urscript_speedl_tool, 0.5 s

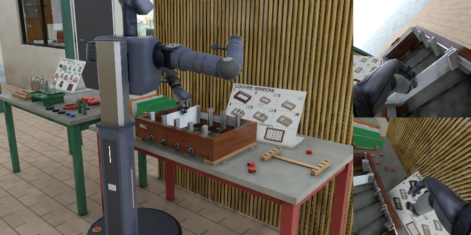R 279 352 1906, 0 100 0, 16 0 99, 20, tips 16 29 124, 24 64 126, 6 65 125, -10 40 66, -21 39 59. L 21 532 1912, 2 100 -4, -67 4 74, 0, tips 15 -38 125, 23 -54 125, 6 -53 125, -10 -43 56, -22 -42 50. Base. Camera 683, 0 28 96, 100 1 0

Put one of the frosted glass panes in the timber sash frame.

speedl(in_tool([0.000, 0.000, 0.000, 0.00, 0.00, 0.00]), a=5) # right
rq_move(201) # right
set_thumb([0.000, 0.000, 0.000]) # right
set_index([0.000, 0.000, 0.000]) # right
set_middle([0.000, 0.000, 0.000]) # right
set_ring([0.000, 0.000, 0.000]) # right
set_little([0.000, 0.000, 0.000]) # right
speedl(in_tool([-0.001, -0.001, 0.002, 0.00, 0.00, 0.00]), a=5) # left
rq_move(227) # left
set_thumb([0.000, 0.039, 0.009]) # left
set_index([0.003, -0.024, 0.005]) # left
set_middle([0.001, -0.028, 0.009]) # left
set_ring([0.000, 0.000, 0.000]) # left
set_little([0.000, 0.000, 0.000]) # left
set_base([0.000, 0.000, 0.000])
